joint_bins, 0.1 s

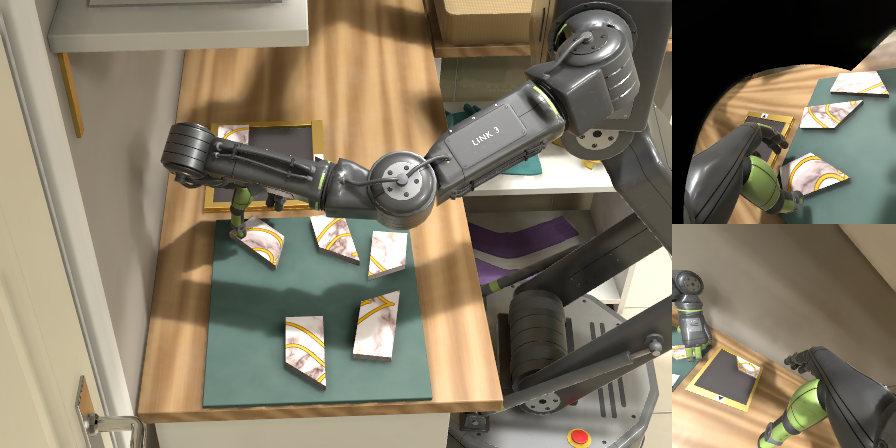R joints 122 15 -79 98 -93 100 -97, 425 19 366, 0 0 -100, 100 0 0, 96, tips 15 -12 123, 21 106 124, 4 106 125, -13 107 122, -28 104 102. L joints 67 33 -50 51 96 -109 -103, 521 264 52, -1 -2 -100, 52 85 -2, 64, tips 15 -7 124, 24 -86 125, 6 -86 126, -10 -41 66, -21 -39 60. Torso joints 381. Base. Camera 288 1382 1085, 7 -73 -68, -100 -9 -1

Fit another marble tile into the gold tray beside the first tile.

128 128 128 128 128 128 128 255 128 128 128 128 128 128 128 128 128 128 128 128 128 128 128 131 128 121 123 132 126 120 171 128 128 128 128 128 128 128 128 128 128 128 128 128 128 128 128 128 128 128
